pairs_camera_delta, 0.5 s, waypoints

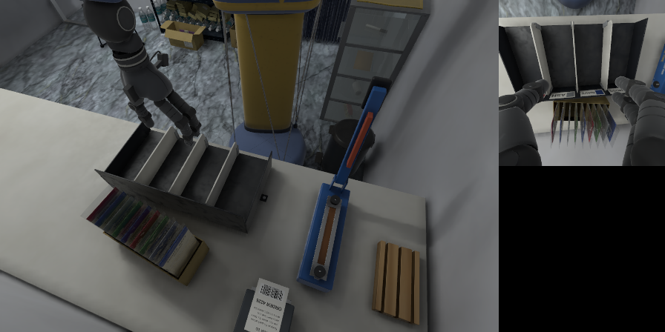R -202 -97 636, 12 58 81, 90 29 -34, 114, tips 0 -69 177, 15 67 178, -15 67 178. Base. Camera 756, -5 -54 -84

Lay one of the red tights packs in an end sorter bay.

position x=+5 y=+14 z=-1 rotation rx=+0.8 ry=-0.3 rz=+0.1 grip=+1 thumb thumb_x=+0 thumb_y=+0 thumb_z=+0 index index_x=+0 index_y=+0 index_z=+1 middle middle_x=+0 middle_y=+0 middle_z=+0 | base forward=+0 left=-1 turn_left=-0.1
